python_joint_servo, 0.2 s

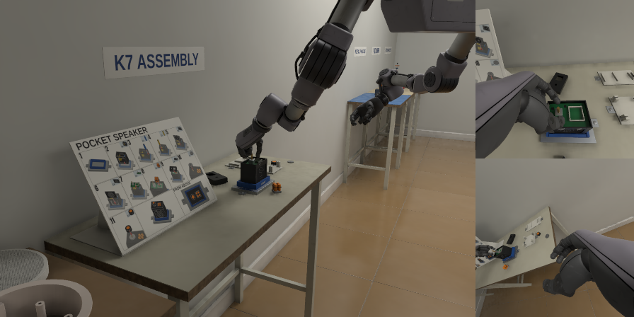R joints 25 0 68 53 -96 7, 475 -77 193, -66 63 -41, 75 48 -46, 43, tips 15 18 124, 23 76 126, 5 76 125, -11 40 66, -27 37 59. L joints -42 35 105 -9 -36 112, 280 464 125, 35 -32 -88, -42 -89 16, 13, tips 15 -27 124, 22 -66 126, 5 -43 74, -11 -40 66, -27 -38 59. Torso joints 654. Base. Camera -999 869 491, 93 -26 -27, -27 -96 0
right.servo_j([0.433, -0.003, 1.179, 0.922, -1.673, 0.125])
right.gripper.move(0.043)
right.move_thumb(0.015, 0.018, 0.124)
right.move_index(0.023, 0.076, 0.126)
right.move_middle(0.005, 0.076, 0.125)
right.move_ring(-0.011, 0.040, 0.066)
right.move_little(-0.027, 0.037, 0.059)
left.servo_j([-0.737, 0.619, 1.832, -0.156, -0.632, 1.960])
left.gripper.move(0.013)
left.move_thumb(0.015, -0.027, 0.124)
left.move_index(0.022, -0.066, 0.126)
left.move_middle(0.005, -0.043, 0.074)
left.move_ring(-0.011, -0.040, 0.066)
left.move_little(-0.027, -0.038, 0.059)
torso.move(0.654)
base.move(0.000, 0.000, 0.000)

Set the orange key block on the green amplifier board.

right.servo_j([0.432, -0.002, 1.180, 0.922, -1.674, 0.126])
right.move_thumb(0.015, 0.017, 0.124)
right.move_little(-0.027, 0.037, 0.060)
left.servo_j([-0.809, 0.676, 1.939, -0.198, -0.714, 2.086])
left.gripper.move(0.014)
left.move_index(0.023, -0.067, 0.126)
left.move_middle(0.005, -0.044, 0.074)
left.move_ring(-0.011, -0.040, 0.065)
